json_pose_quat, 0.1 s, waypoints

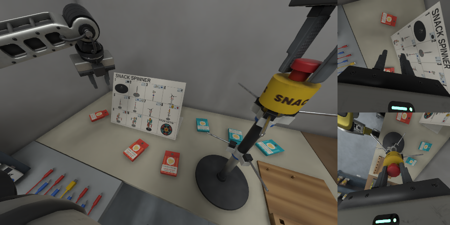R 359 -108 443, 1 0 -100, 79 61 1, 32. L 424 427 303, 21 37 -91, 87 -50 0, 36. Base. Head 20 40. Camera 120 29 504, 72 26 -64, 34 -94 0
{"right": {"position": [0.359, -0.108, 0.443], "rotation": [0.002, 0.443, 0.896, 0.003], "gripper": 0.032}, "left": {"position": [0.424, 0.427, 0.303], "rotation": [0.108, -0.846, -0.487, -0.187], "gripper": 0.036}, "base": [0.000, 0.000, 0.000], "head": [0.348, 0.700]}

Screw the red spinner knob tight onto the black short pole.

{"right": {"gripper": 0.000}, "left": {"position": [0.423, 0.428, 0.303], "rotation": [0.109, -0.847, -0.487, -0.184]}, "base": [-0.001, 0.000, 0.000], "head": [0.336, 0.699]}
